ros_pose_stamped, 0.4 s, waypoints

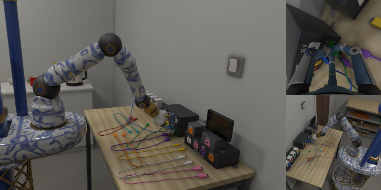R 664 -73 41, 72 0 -69, -69 -1 -72, 6, tips 0 -5 141, 12 4 144, -15 3 144. Base. Camera 59 -1050 547, 38 88 -27, 92 -39 4
pose: {position: {x: 0.6643, y: -0.0729, z: 0.0413}, orientation: {x: -0.655, y: 0.646, z: -0.278, w: 0.276}}
gripper: {position: 0.0060}
thumb: {thumb_x: 0.0000, thumb_y: -0.0052, thumb_z: 0.1405}
index: {index_x: 0.0122, index_y: 0.0036, index_z: 0.1441}
middle: {middle_x: -0.0148, middle_y: 0.0027, middle_z: 0.1441}
base: {forward: 0.0000, left: 0.0000, turn_left: 0.000}

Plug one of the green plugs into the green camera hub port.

pose: {position: {x: 0.6719, y: -0.0725, z: 0.0413}, orientation: {x: -0.655, y: 0.646, z: -0.279, w: 0.277}}
gripper: {position: 0.0000}
thumb: {thumb_x: 0.0000, thumb_y: -0.0025, thumb_z: 0.1385}
index: {index_x: -0.0066, index_y: -0.0041, index_z: 0.1334}
middle: {middle_x: 0.0061, middle_y: -0.0033, middle_z: 0.1331}
base: {forward: 0.0001, left: 0.0000, turn_left: 0.000}
